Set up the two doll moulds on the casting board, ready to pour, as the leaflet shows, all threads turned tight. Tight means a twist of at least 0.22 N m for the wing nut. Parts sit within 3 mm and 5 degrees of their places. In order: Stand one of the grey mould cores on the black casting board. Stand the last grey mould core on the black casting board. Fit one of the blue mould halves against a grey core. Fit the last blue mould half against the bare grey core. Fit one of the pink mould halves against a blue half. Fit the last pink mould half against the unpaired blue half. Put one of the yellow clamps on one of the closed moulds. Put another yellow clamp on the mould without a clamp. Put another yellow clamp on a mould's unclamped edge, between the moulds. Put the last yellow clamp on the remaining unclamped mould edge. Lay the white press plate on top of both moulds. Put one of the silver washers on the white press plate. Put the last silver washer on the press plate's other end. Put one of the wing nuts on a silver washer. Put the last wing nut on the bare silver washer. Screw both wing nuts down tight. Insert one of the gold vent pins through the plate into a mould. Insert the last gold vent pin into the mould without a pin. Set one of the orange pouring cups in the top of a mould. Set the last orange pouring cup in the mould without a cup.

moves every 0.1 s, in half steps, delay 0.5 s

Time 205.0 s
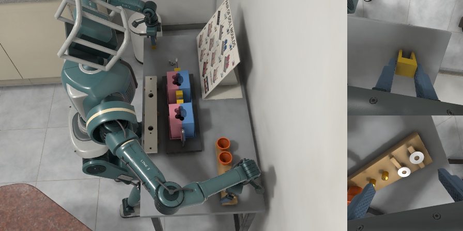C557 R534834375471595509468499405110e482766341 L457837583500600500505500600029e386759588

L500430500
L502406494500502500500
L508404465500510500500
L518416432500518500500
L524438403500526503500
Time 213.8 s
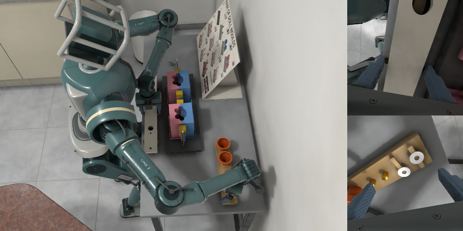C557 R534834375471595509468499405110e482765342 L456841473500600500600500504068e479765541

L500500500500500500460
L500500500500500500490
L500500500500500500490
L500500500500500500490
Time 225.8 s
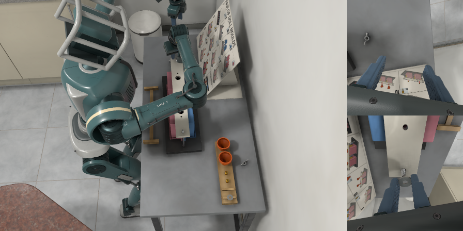C557 R488804523491595529405501469021e506755433 L489804580500600500538500592066e415754591

R500508500
R500510500
R500512500
R500512500
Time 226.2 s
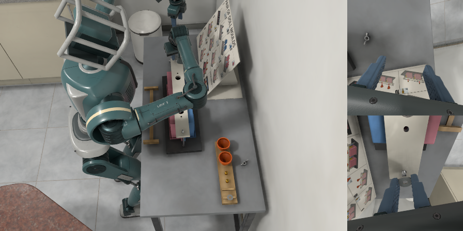C557 R489805523492595529405501469021e506755433 L489804580500600500538500592066e415754591

R500512500
R500510500
R500508500
R500506500
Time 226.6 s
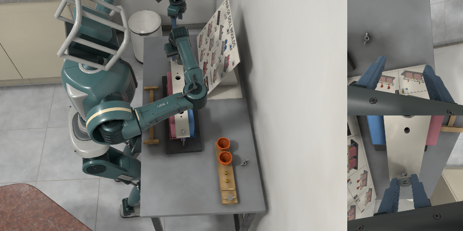C557 R489807523492595529405501469021e506756433 L489804580500600500538500592066e415754591

hold
hold
hold
R500498500500500500510 L500500500500500500463
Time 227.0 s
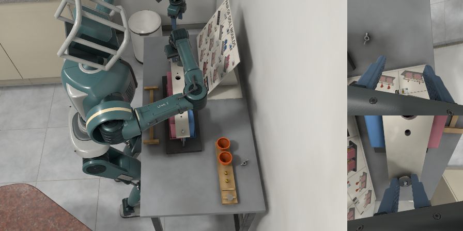C557 R489809523492595529405501469021e506757433 L489804580500600500538500592066e415754591

R500498500500500500509
R500498500
R500496500 L498502499
R500484500 L496512489
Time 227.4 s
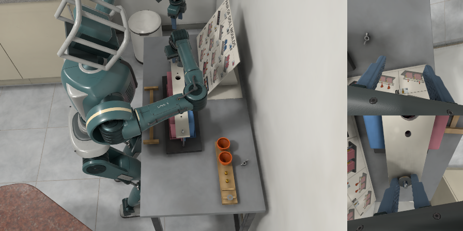C557 R489810523492595529405501469021e506758433 L489804580500600500538500592066e415754591

R501472496 L494526476
R509456471498494499500 L487550456
R519450443498488499500 L481572435e498508499
R530468411498482499500 L476586423
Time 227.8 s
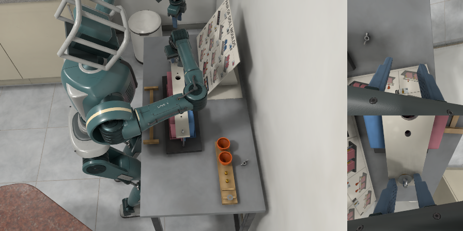C557 R489809523492595529405501469030e506758433 L489804580500600500538500592040e415754591

R534496390498478499500 L477590418
R537512380497476497500 L477590418
R538514379496474499500e512510385 L479584425
R538512379496474499500e502508390 L483562445
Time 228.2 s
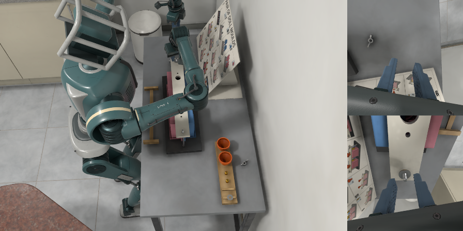C557 R490802519491596528406502466030e507755431 L487811574500600500538500592029e415755591

R538514379497476500500e494510388 L490538465e511512499
R538516379497476500500 L494518485e506504499
R538516379497476500500
R537518380497474500500
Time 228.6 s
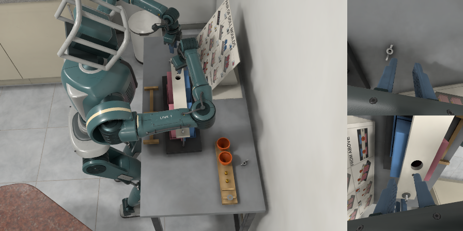C557 R497801497488596525412502452030e512755411 L483830557500600500538500592029e417759591

R536520382497474500500
R537522383498476499500
R537526383497476500500
R537528383497476500500
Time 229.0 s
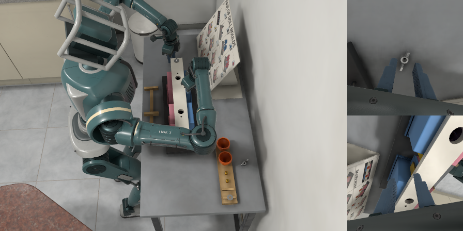C557 R505804472484596521422501437030e511757388 L481837551500600500538500592029e421761590

R537532383499476502500e454502433
R537534383500476500500
R538534386500476500500
R535538386499476502500
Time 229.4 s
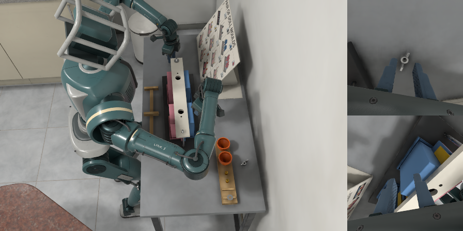C557 R512808447481597518434500425030e504760367 L481837551500600500538500592029e421761590

R536540387499476502500
R536542387499476502500
R538540386499476502500
R536540387500476503500
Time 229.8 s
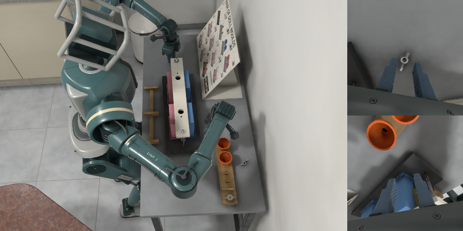C557 R520815422477596514448500414030e494761352 L481837551500600500538500592029e421761590

R536540387502476501500e488500490
R534540393502478501500
R531536403502480501500
R523528428499484502500
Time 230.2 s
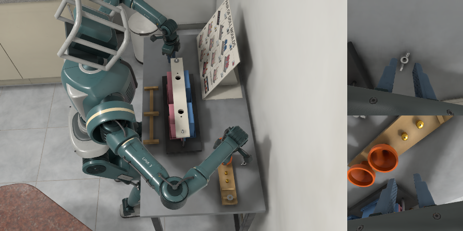C557 R528823398473596509463499407030e486763345 L481837551500600500538500592029e421761590

R514518455500490500500
R507508479500494500500
hold
hold
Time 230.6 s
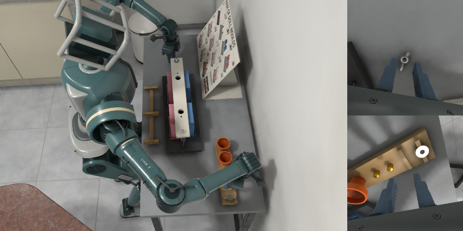C557 R535831375470595506479499402030e483764342 L481837551500600500538500592029e421761590

hold
hold
R500512500
R500524500
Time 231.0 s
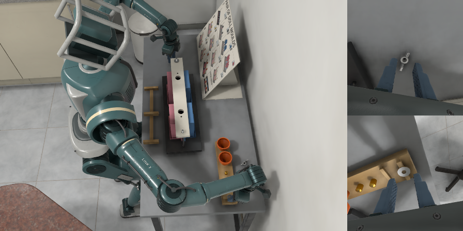C557 R537834366469595504485499401030e484766343 L481837551500600500538500592029e421761590

R500532500
R500530500
R500518500
R500506500
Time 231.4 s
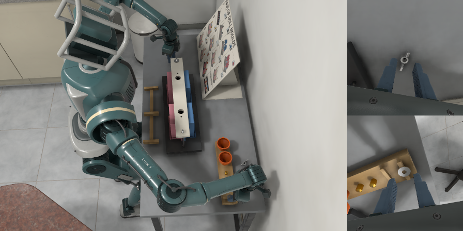C557 R537835366469595504485499401030e484766343 L481837551500600500538500592029e421761590

hold
hold
R500500500500500500470
hold
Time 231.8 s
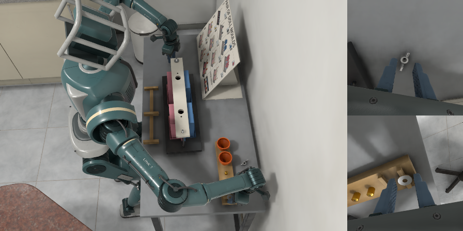C557 R537840366469595504485499401030e485767344 L481837551500600500538500592029e421761590

hold
hold
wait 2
R497486503
R492470509
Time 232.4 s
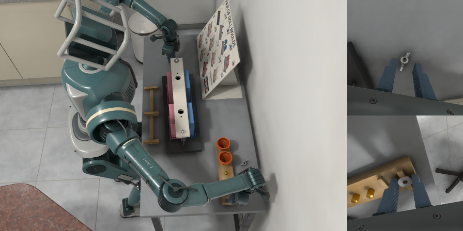C557 R537841366469595504485499401023e485768344 L481837551500600500538500592029e421761590

R477452531
R461442553500502500500
R446438572
R438438581
R435440584500502503500
R437440585502504501500
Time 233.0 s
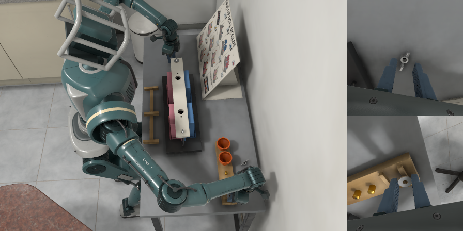C557 R537838367469595504485499401023e484767343 L481837551500600500538500592029e421761590

R436442587502504501500e504482501
R436442587
R436442587502502501500
R436442587502502501500
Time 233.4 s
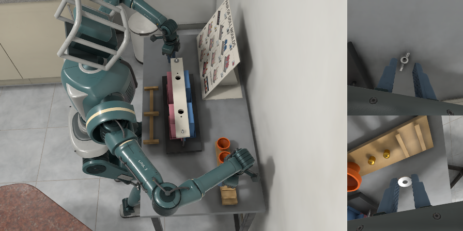C557 R525824383470595504484499401023e479763339 L481837551500600500538500592029e421761590

R437442585500504503500
R438444584
R442464579502502501500
R448490569502502501500
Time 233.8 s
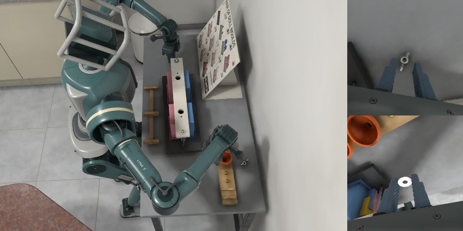C557 R513813399470595505482500402023e480760340 L481837551500600500538500592029e421761590

R468514541
R487526515
R499522502e500500500
hold
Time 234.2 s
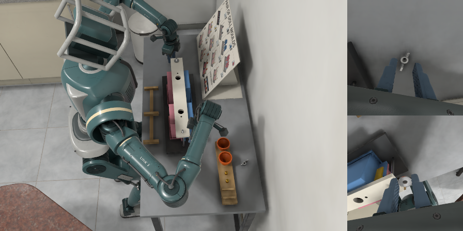C557 R500801417470595506480499402023e487758345 L481837551500600500538500592029e421761590

L500500500
hold
hold
L500504500
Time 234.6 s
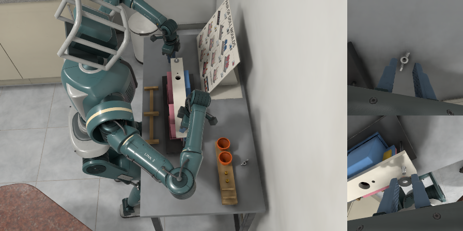C557 R493802426469595506479500402023e492759350 L481837551500600500538500592029e421761590

L500510500
R500502500 L500514500
L500512500499498502500
L501512498
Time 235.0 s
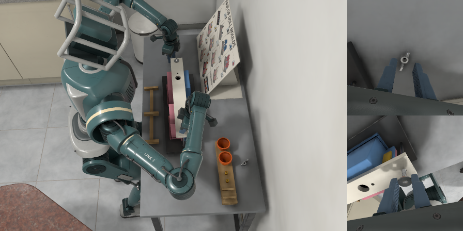C557 R493803426469595507479500402023e492758350 L481837551500600500538500592029e421761590

L501512498
R500502500 L500512500
L500512500
R500502500 L500512500
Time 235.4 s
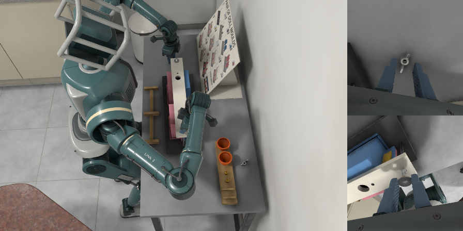C557 R493804426469595507479500402023e492758350 L481839551500600500538500592029e421761590

R500502500 L500512500
L500510500
R500502500 L500512500
R500504500 L500512500
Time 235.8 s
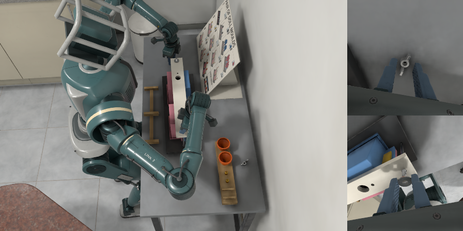C557 R493804426469595506479500402023e492758350 L481841551499600500537501593029e422762590

R500504500 L500508500
R500506500
R500508500
R500510500
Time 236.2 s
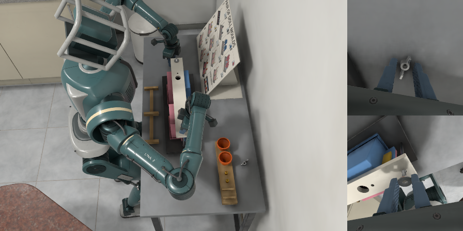C557 R493804426469595507479500402023e492758350 L481844551499600500537501593029e423763590

R500510500
R500510500
R500510500
R500512500
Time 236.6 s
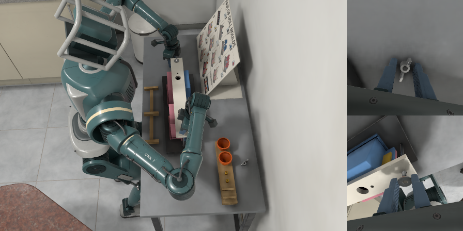C557 R493805426469595507479500402023e492759350 L481845551499600500537501593029e423764589

R500510500
R500508500
hold
hold
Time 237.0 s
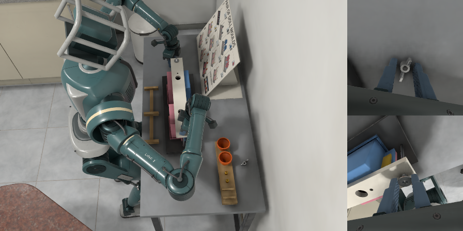C557 R493807426469595506479500402023e492759350 L481845551499600500537501593029e423764589

hold
R500500500500500500510 L500500500500500500471
R500500500500500500507
hold
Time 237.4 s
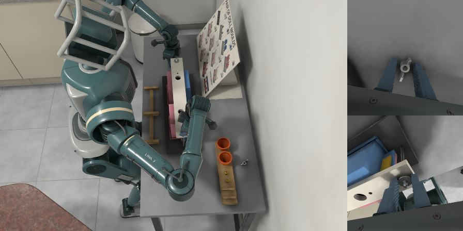C557 R493809426469595506479500402023e492760350 L481845551499600500537501593029e423764589

hold
hold
hold
hold
hold
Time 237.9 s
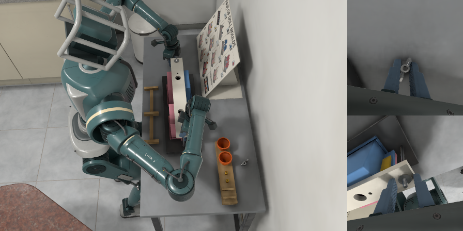C557 R493809426469595506479500402030e492760350 L481845551499600500537501593016e423764589

R500486500 L500486497
R503470500 L501464496
R514446496499494494500 L505432488
R530438489499488492500 L505406478500502500500
R565470478496476483500 L507388472
R594516468492464478500 L507382470e514462496
R610544464491458477500 L510380466499502502500e519458495
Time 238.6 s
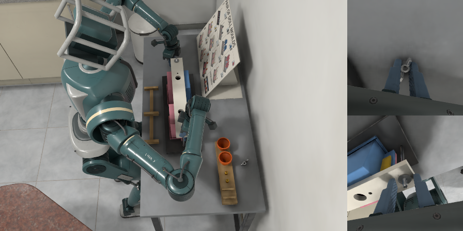C557 R493808426469595506479500402030e492760350 L481844550499600500537501593015e423763589

R612552463489456475500 L511380462500504500500e528458492
R613554464486454476500 L511386452500504500500e541458485
R613550464485454477500 L513402441502504501500
R613550464484456479500e516502521 L519458427500506500500
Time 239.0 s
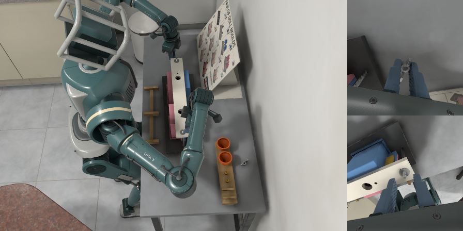C557 R500799424475597503488500401030e493756351 L482826547500600500538500592015e422759590

R613550464481456479500 L520516423500508500500
R613552464478458479500 L515544445
R605558465478460482500 L507540472
R576572474485470487500 L501522493
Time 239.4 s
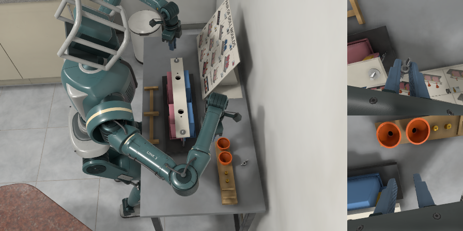C557 R523808416492599490519492402030e495759354 L484801539500600500540500592015e428750588

R546582486489482491500 L500508497
R521572494 L500502500
R507548498498496499500
R500524500
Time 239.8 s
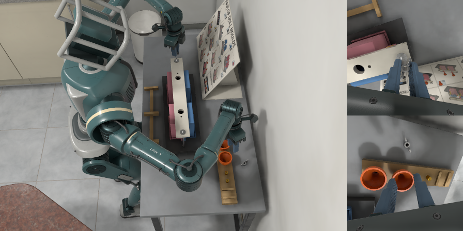C557 R546818409511597478546475414030e499760358 L487800525500600500544500590015e441747583

hold
hold
hold
R500502500
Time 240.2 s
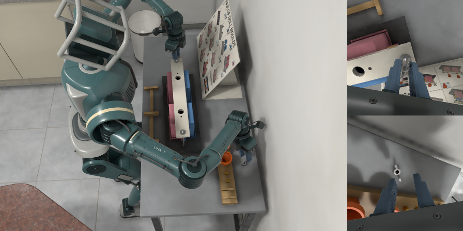C557 R557833405520594472556465425030e501766362 L488803523500600500544500590015e442748582

R500508500
R499512502 L500502500
R499512502
R500512500 L500504500
R500512500
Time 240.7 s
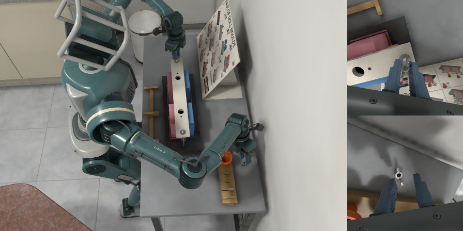C557 R557836405520594472557465425030e501767363 L488803524500600500544500590015e442748583

R500512500
R500512500
R500512500 L500502500
R500512500
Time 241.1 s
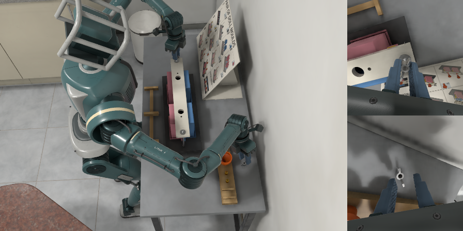C557 R557838405520594472557465425030e501768363 L488803524500600500544500590015e442749583

R500512500 L500502500
R500512500 L500502500
R500512500 L500504500
R500512500 L500504500
